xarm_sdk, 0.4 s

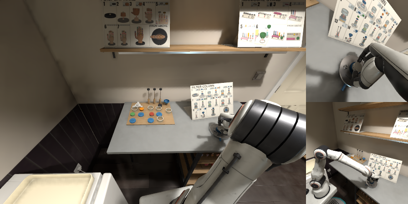R 454 -454 937, 1 -1 -100, 91 -41 1, 22, tips 24 36 154, 24 97 156, 9 63 89, -14 60 80, -31 59 73. Base. Camera 28 140 1553, 81 -14 -57, -17 -99 0
arm.set_servo_cartesian([453.5, -453.7, 937.0, 179.4, 0.4, 65.8])
arm.set_gripper_position(140)
arm.move_thumb(23.9, 36.3, 154.0)
arm.move_index(23.8, 96.7, 156.4)
arm.move_middle(8.9, 63.4, 89.4)
arm.move_ring(-14.0, 60.3, 79.8)
arm.move_little(-30.8, 59.2, 72.6)
base.move(0.0, 0.0, 0.0)

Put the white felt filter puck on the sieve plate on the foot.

arm.set_servo_cartesian([454.1, -453.4, 951.4, 179.4, 0.4, 65.8])
arm.set_gripper_position(183)
arm.move_thumb(22.4, 30.3, 158.6)
arm.move_index(22.8, 103.6, 160.8)
arm.move_middle(8.9, 62.9, 92.3)
arm.move_ring(-14.1, 60.4, 81.6)
arm.move_little(-30.0, 58.2, 74.1)
base.move(0.0, 0.1, 0.0)
